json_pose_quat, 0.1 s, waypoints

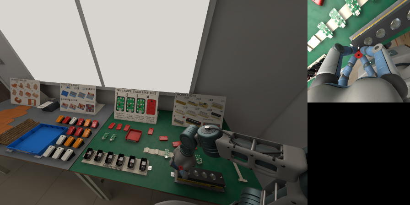R 299 71 115, 0 0 -100, -99 -14 0, 20, tips 0 -19 157, 19 0 157, 0 19 157, -20 0 157. Base. Camera 27 176 711, 81 13 -57, 15 -99 0
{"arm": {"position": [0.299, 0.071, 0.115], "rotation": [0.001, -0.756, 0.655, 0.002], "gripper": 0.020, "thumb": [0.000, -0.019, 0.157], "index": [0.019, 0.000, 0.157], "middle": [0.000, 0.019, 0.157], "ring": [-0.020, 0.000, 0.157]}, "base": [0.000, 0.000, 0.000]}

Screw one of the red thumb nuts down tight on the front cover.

{"arm": {"position": [0.303, 0.066, 0.108], "rotation": [0.000, -0.806, 0.592, 0.003], "gripper": 0.005, "thumb": [0.000, -0.013, 0.154], "index": [0.007, 0.000, 0.151], "middle": [0.000, 0.008, 0.151], "ring": [-0.008, 0.000, 0.151]}, "base": [0.000, 0.000, 0.001]}
